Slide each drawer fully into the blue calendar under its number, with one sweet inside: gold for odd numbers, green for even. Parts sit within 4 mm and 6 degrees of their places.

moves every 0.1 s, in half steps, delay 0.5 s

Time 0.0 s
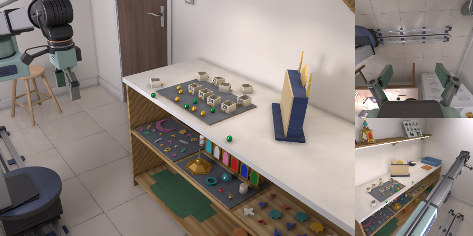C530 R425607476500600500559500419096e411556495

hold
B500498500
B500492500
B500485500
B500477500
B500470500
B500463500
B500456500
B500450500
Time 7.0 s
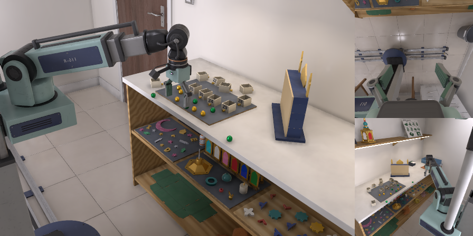C530 R503638528500600499559499419096e479586530

R494526640
R494526640
R494526640
R494524640
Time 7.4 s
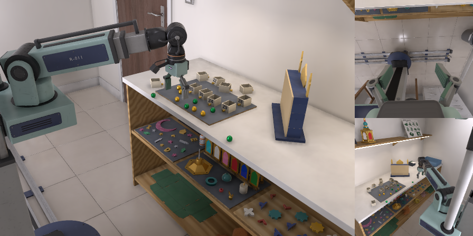C530 R502643552500600499559499419096e477590550

R494524640
R494526640
R494526640
R494526638
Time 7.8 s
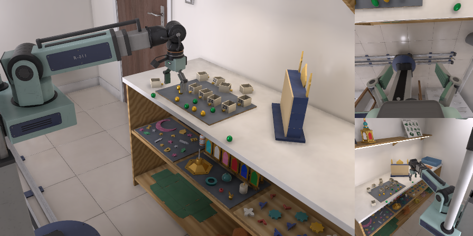C530 R501647576500600499559499419096e477594570

R494526638
R494524632
R495518608
R496514576
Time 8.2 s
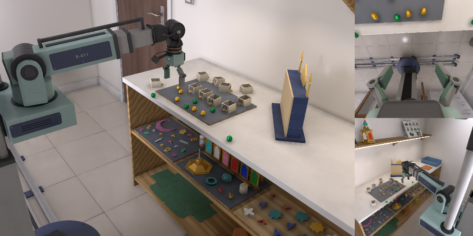C530 R499652603500600499559499419096e477598595

R497508542
hold
hold
hold
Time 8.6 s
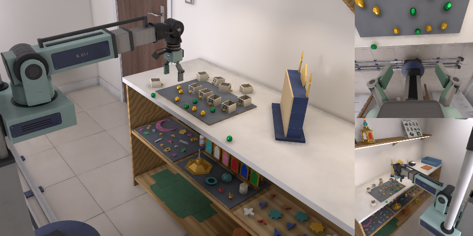C530 R498656626500600499559499419096e478601615

hold
R504504498500496500460
R508510496500488500460
R514518494500478500460
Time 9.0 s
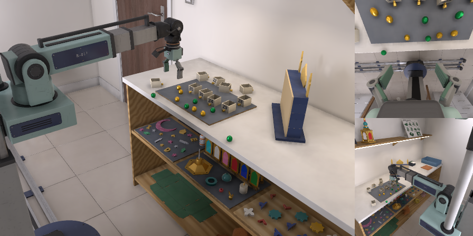C530 R498658634500600500559500419096e478602619

R518526493500468500460
R522530491500460500465
R524534489500456500500
R526534489500454500500
R526534489500454500500
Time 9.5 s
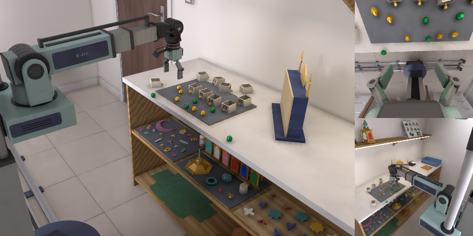C530 R498659634500600500562500422084e479604619

R526534489500454500500
R526536489500456500500
R526536489500456500500
R526534489500456500500
